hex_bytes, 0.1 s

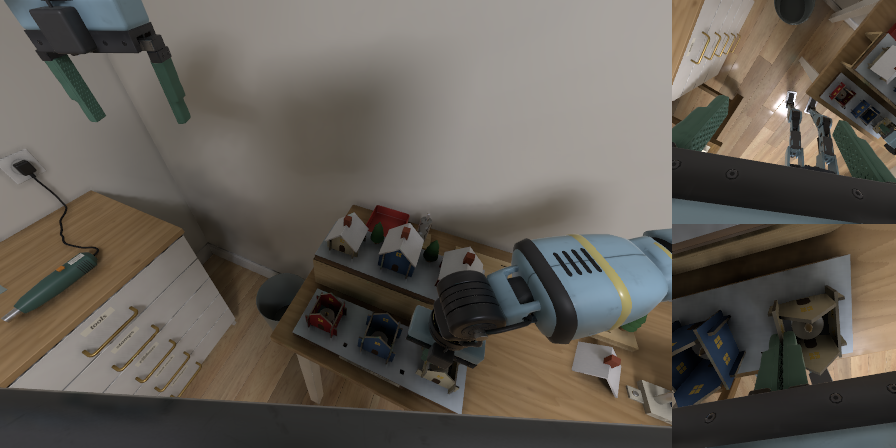R 180 545 173, 0 100 1, 91 0 -42, 2. L -266 154 355, 0 100 0, 100 0 -5, 110. Base. Camera 1415, 0 72 69, 100 0 0

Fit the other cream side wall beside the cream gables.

801801824800800800FF3800800800800800800000800800800
